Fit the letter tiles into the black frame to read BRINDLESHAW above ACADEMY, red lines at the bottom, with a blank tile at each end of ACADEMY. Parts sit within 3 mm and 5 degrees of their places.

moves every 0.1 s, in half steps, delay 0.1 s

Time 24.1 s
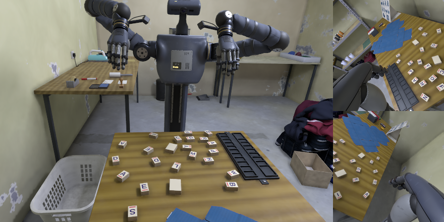C523 R457542462500600500504500400096t515488623i521606624m504606625r487607622l472604602e405485548 L558545467500600500496500600096t515512623i521394624m504394625r487393622l472396602e634518511

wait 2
Li501500500r500511501l500502501
Li502500500m501500500r500542494l502524507
Li502500500m502500500r502563467l506554496
Lr503550448l507561468
Ll505538455
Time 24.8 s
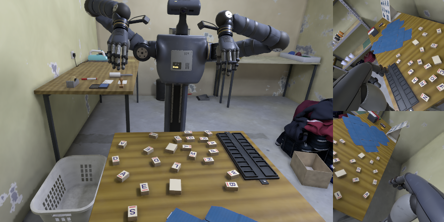C523 R457542462500600500504500400096t515488623i521606624m504606625r487607622l472604602e405485548 L558545467500600500496500600096t515512623i523395624m505394625r488438613l474424609e634518511

Ll501511465
Ll500500486
Lt500499500i501502501m500501500r500499495l500498494
R500496500 L495502498t500491501i501512501m500509500
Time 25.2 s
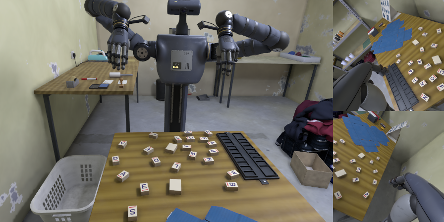C523 R457542462500600500504500400096t515488623i521606624m504606625r487607622l472604602e405485548 L558545467500600500496500600096t515512623i523394624m506394625r490461571l478462564e634518511

R500492500 L487504494500498500500t500489501i500514501m500512500
R500484500 L474512488500494500500t500486501i500511500m500512500
R500476500 L459524483500490500500t500488500i500510499m500512500
R498468501 L447540477500488500500t500487500i500510500m500512500
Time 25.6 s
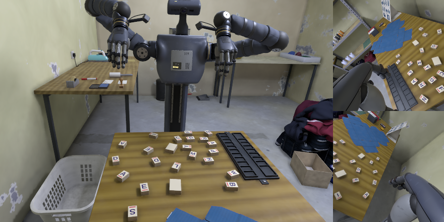C523 R457540462500600500504500400096t515488623i521606624m504606625r487607622l472604602e405484549 L555546465500600500494500600078t515501624i524409626m506405625r490460566l479461560e631517508

R500462500 L440556471500486500500t500497500i500501500m500501500
R500462500 L438572472500486500500t500485499i499506500m500506499r500500498l500500498
R500472500 L441580473498488501500t500497500i500503500m500504500r500501500l500501500
R500480500 L444584476498488501500t501487499i500508500m500508499r500500499l500500499e442530464
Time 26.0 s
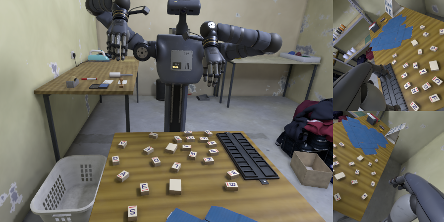C523 R457532462500600500504500400096t515488623i521606624m504606625r487607622l472604602e406483550 L543558459500600501484499599059t515489624i524416625m506414625r490460566l478461559e618521498

R500488500 L447588477500488500500t500503500i501500500m501502500r500500501l500500501e443532468
R500494500 L451590478500488500500i500499500e442542471
L453590477498490501500m500499501e441546475
L454592479498490501500e445548480
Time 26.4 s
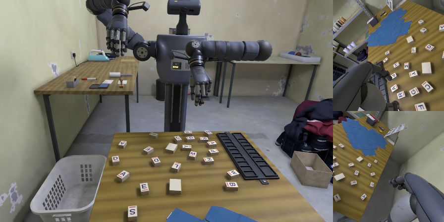C523 R457529462500600500504500400096t515488623i521606624m504606625r487607622l472604602e407482550 L531578454500600501475499597050t515485624i524420625m507420625r490460566l478461560e605529491

L456592480500490500500e444552483
L459588483500490500500t500501500e444550487
L465582486498492501500e452546492
L472568487498494501500e460540496
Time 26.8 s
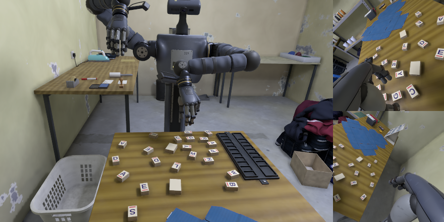C523 R457529461500600500504500400096t515488623i521606624m504606625r487607622l472604602e407482550 L522595450500600501468499595053t515487624i524419625m506419626r490460566l478461560e592539487

L479548489
L487534494500498500500
L493520498
L497508499498498501500
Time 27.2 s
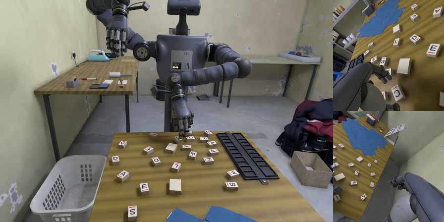C523 R457529462500600500504500400096t515488623i521606624m504606625r487607622l472604602e407483550 L516610447500600500464500593053t515487624i524419625m506419626r490460566l478461560e585547486

L498502501
hold
hold
L500502500t500499500i500501500m500501500
L500510500t500495500i500505500m500505500
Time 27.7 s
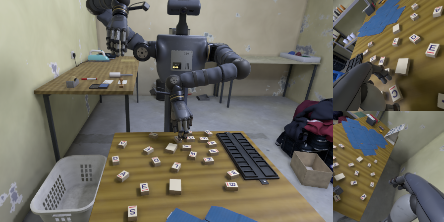C523 R457529462500600500504500400096t515488623i521606624m504606625r487607622l472604602e407483550 L515611447500600500463500593053t515487624i524419625m506419626r490460566l478461560e584547486

L500520500m500505500
L502522499t500495500i500505500m500505500
L502518499t500496500i500505500m500505500
L500510500t500496500i500505500m500505500
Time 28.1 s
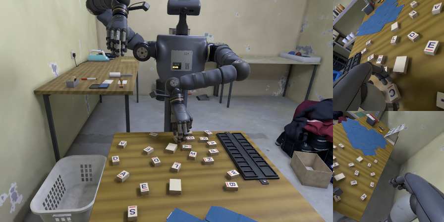C523 R457529462500600500504500400096t515488623i521606624m504606625r487607622l472604602e407483550 L515615447500600500464500593043t515483624i524424625m506424626r490460566l478461560e584549487

L500504500t500496500i500505500m500505500
L500502500t500496500i500505500m500505500
Lt500496500i500505500m500505500
L501494502t499500500i500501500m500501500
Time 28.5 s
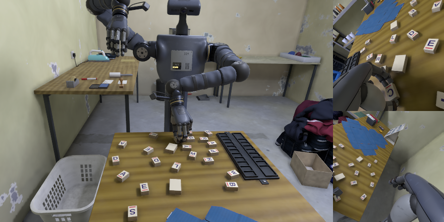C523 R457529462500600500504500400096t515488623i521606624m504606625r487607622l472604602e407483550 L516616447500600500464500593033t515479624i524430626m506430626r490460566l478461560e584550487

L503488501t500495499i500502499m500502499r500500499l501500499
L507478497500496500500t501492498i500502499m500503498r500500497l501500497
L514470492500492500500
L527468488500486500500t501492499i499504499m500504499r500500497l501500497e510478498
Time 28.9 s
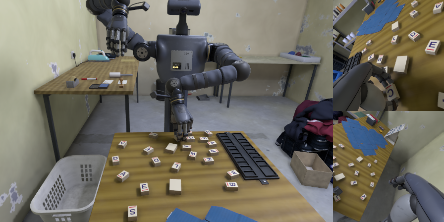C523 R457529461500600500504500400096t515488623i521606624m504606625r487607622l472604602e407483550 L516614447500600500462500593032t515478624i524431625m506431625r490460565l479461559e585549487

L540468483500480500500t500493499r500500497l500500498
L555472475500472500500r500500497l500500498
L566478471502468499500r500500497l500500498
L571484467502466499500
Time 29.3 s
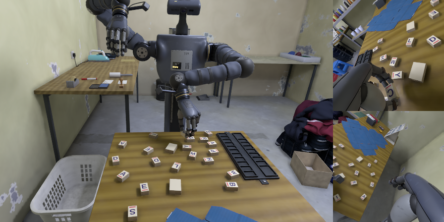C523 R457529462500600500504500400096t515488623i521606624m504606625r487607622l472604602e407482550 L525607443500600500449500586031t515478624i523431625m506431625r490460561l479461555e589546487

L571488467500464500500r500499498l500499498e527492505
L573496468500462500500e523496504
L573498466500464500500e521502505
L573500468500464500500r499499499l500499499e518502504
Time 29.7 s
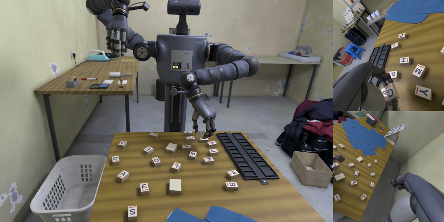C523 R457529462500600500504500400096t515488623i521606624m504606625r487607622l472604602e407482550 L541604436500600500427500569031t515478624i523431625m506431625r491459559l479460553e595544488

L573500468500462500500e517502504
L575500466499464498500e512504504
L573500466499464498500e504500500
L573500468500464500500
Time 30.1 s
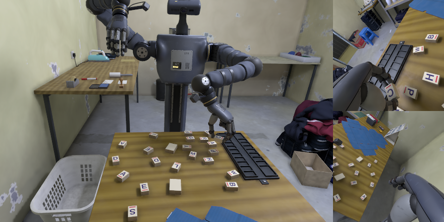C523 R457529461500600500504500400096t515488623i521606624m504606625r487607622l472604602e407482550 L557604428500600500411500546031t515478624i523431625m506431625r490459558l478459552e598545488

L573498468500464500500
L573500466499464498500
L571502467499464498500
L566506471500466500500
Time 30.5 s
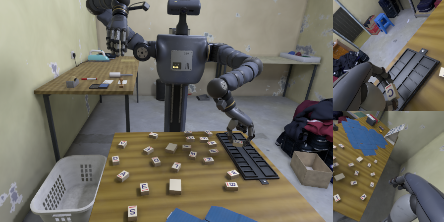C523 R457529462500600500504500400096t515488623i521606624m504606625r487607622l472604602e407483550 L574604421500600501402500519031t515478624i523431625m506431625r490459558l478459552e598546489

L558512474500470500500
L545516479497478499500
L533516485497484499500
L522514492499488498500
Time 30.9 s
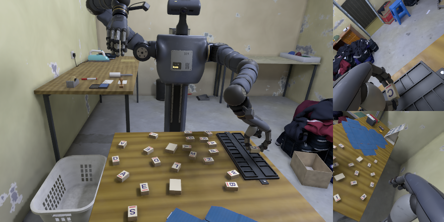C523 R457529461500600500504500400096t515488623i521606624m504606625r487607622l472604602e407483550 L586607415500600500400500497031t515478624i523431625m506431625r490459558l478459552e593548488

L511512496500494500500
L506506498
hold
hold
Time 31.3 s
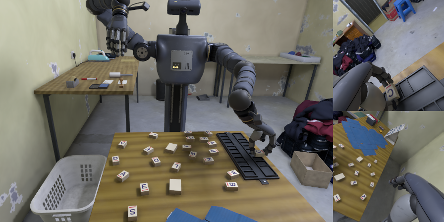C523 R457529461500600500504500400096t515488623i521606624m504606625r487607622l472604602e407483550 L590609414500600500400500491031t515478624i523431625m506431625r490459558l478459552e590550487

hold
L500506500
L502512499
L502514499
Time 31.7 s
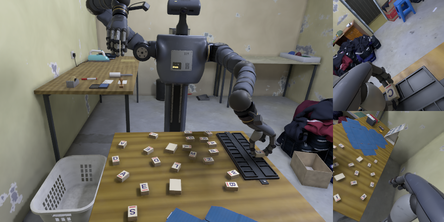C523 R457529462500600500504500400096t515488623i521606624m504606625r487607622l472604602e407483550 L590610414500600500400500491031t515478624i523431625m506431625r490459558l478459552e590550487

L500514500
L498514501
L500512500
L500510500
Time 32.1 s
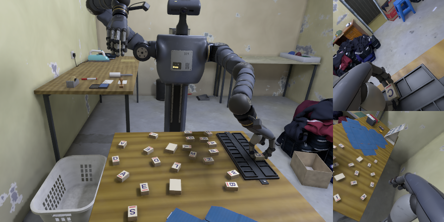C523 R457529462500600500504500400096t515488623i521606624m504606625r487607622l472604602e407483550 L590613414500600500400500491031t515478624i523431625m506431625r490459558l478459552e589552487

L500508500
hold
hold
hold
Lt500496500i500502500m500502500
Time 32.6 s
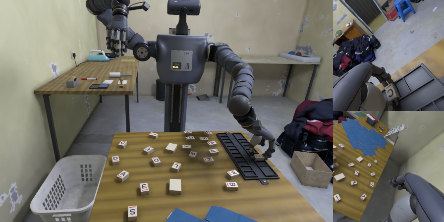C523 R457529462500600500504500400096t515488623i521606624m504606625r487607622l472604602e407483550 L590614414500600500400500491031t515478624i523432625m506431625r490459558l478459552e588552487

L500502500t500499500i500499500m500500501
Lt500501500i500498500m500498500
L500500500t500503500i500497500m500497500
L500496500t500504500i500496500m500496500
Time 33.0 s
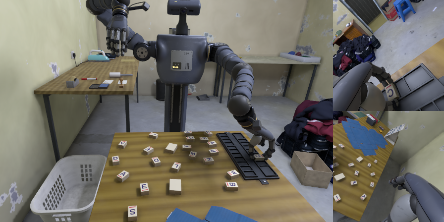C523 R457529462500600500504500400096t515488623i521606624m504606625r487607622l472604602e407483550 L590614414500600500400500491034t515479624i523430625m506430626r490459558l478459552e588552487

L500488500t500508500i500492500m500490500r500500502l500500502
L501480502i500491500m500491500r500501504l500500503
L501476502l500500503
L500474500r500500504l501502504
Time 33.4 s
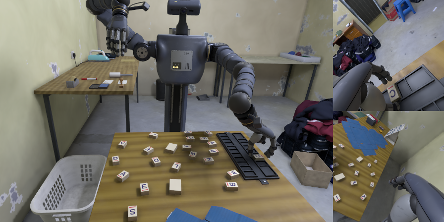C523 R457529462500600500504500400096t515488623i521606624m504606625r487607622l472604602e407483550 L590611414500600500400500491051t515487624i523421625m506420626r490459561l478459555e589551487

L500472500r500499503e506478498
L500476500r500500502l501501503
L500484500r500500502
L500492500
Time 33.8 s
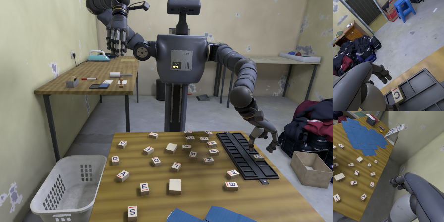C523 R457529462500600500504500400096t515488623i521606624m504606625r487607622l472604602e407482550 L590606414500600500400500491053t515488624i523419625m506419626r490459564l479461558e591547487

Ll500500501
Lr500501501
hold
B500500499
B500500490
B500500476
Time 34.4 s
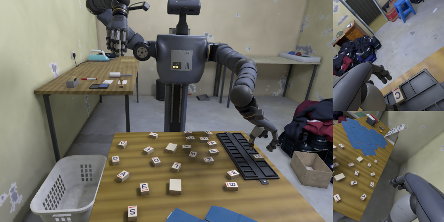C523 R457529462500600500504500400096t515488623i521606624m504606625r487607622l472604602e407482550 L590605414500600500400500491053t515488624i523419625m506419626r490460566l478461560e591547487

R496500501 B500500467
L494498500 B500500471
B501500485
R504500500 L504500500 B509500488
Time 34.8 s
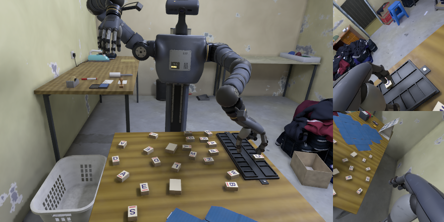C523 R447529467500600500496500400096t515488623i521606624m504606625r487607622l472604602e404482559 L575605409500600500400500499053t515488624i523419625m506419626r490460566l478461560e582547482

B523500476
B537499457
R491506488 L490506491 B548498443
R486506492 B554497436
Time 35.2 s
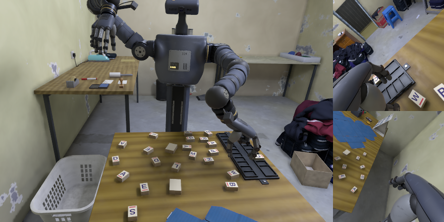C523 R440528465499600499488499401096t515488623i521606624m504606625r487607622l472604602e402482559 L563605396499600500400499507053t515488624i523419625m506419626r490460566l478461560e574547468

L493500498499502498500 B555497436
B551497441
B543498450
L503498503 B531499463
